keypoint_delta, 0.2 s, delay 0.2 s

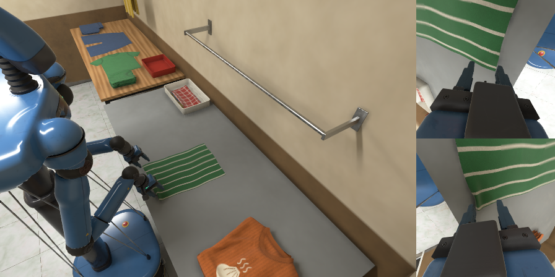R -275 1072 712, 37 91 21, 79 -42 44, 50. L -386 1072 909, 37 91 20, -79 42 -44, 50. Base. Camera 1133, -1 70 72, 100 1 0

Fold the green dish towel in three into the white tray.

R547482524471503486478519487 L548482527474504486480519488 B500500500
